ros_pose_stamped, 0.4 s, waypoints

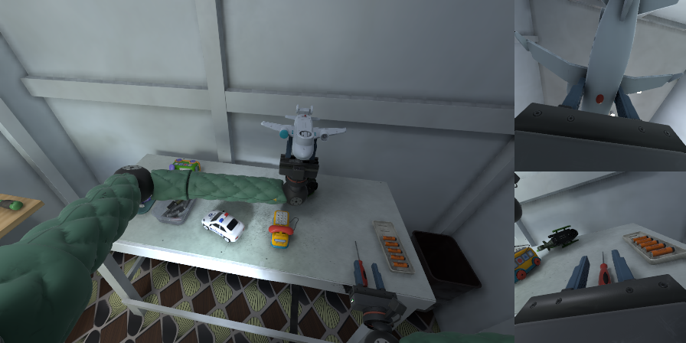R 506 -266 47, 100 -1 0, -1 -100 0, 42. L 650 -29 397, 0 0 100, 0 100 0, 51. Base. Head 9 39. Camera 146 11 684, 76 13 -64, 16 -99 0
right_pose: {position: {x: 0.5057, y: -0.2664, z: 0.0471}, orientation: {x: 0.706, y: -0.006, z: 0.708, w: 0.004}}
right_gripper: {position: 0.0415}
left_pose: {position: {x: 0.6501, y: -0.0287, z: 0.3970}, orientation: {x: -0.001, y: 0.000, z: 0.000, w: 1.000}}
left_gripper: {position: 0.0513}
base: {forward: 0.0000, left: 0.0000, turn_left: 0.000}
head: {pan: 0.164, tilt: 0.681}

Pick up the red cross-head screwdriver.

right_pose: {position: {x: 0.5046, y: -0.2668, z: 0.0138}, orientation: {x: 0.709, y: -0.005, z: 0.705, w: 0.007}}
left_pose: {position: {x: 0.6496, y: -0.0290, z: 0.3978}, orientation: {x: -0.001, y: 0.000, z: 0.000, w: 1.000}}
left_gripper: {position: 0.0413}
base: {forward: 0.0001, left: 0.0000, turn_left: 0.001}
head: {pan: 0.171, tilt: 0.671}
